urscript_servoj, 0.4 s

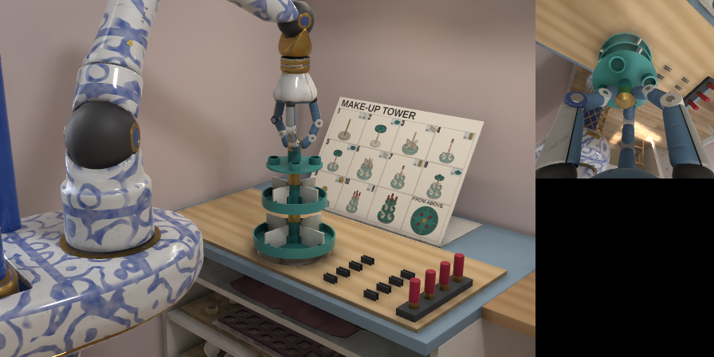R joints -46 34 -47 96 28 62 73, 526 100 254, 0 1 -100, 13 -99 -1, 22, tips 0 -19 146, 17 10 145, -11 15 145. Torso joints 582. Camera -367 -973 626, 58 76 -31, 79 -61 0
servoj([-0.7957, 0.5967, -0.8174, 1.6697, 0.4869, 1.0884, 1.2759])
rq_move(215)
set_thumb([0.000, -0.019, 0.146])
set_index([0.017, 0.010, 0.145])
set_middle([-0.011, 0.015, 0.145])
set_torso([0.582])

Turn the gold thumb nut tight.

servoj([-0.7981, 0.5989, -0.8193, 1.6684, 0.4888, 1.0889, 1.2874])
rq_move(204)
set_thumb([0.000, -0.023, 0.146])
set_index([0.020, 0.010, 0.146])
set_middle([-0.013, 0.016, 0.145])
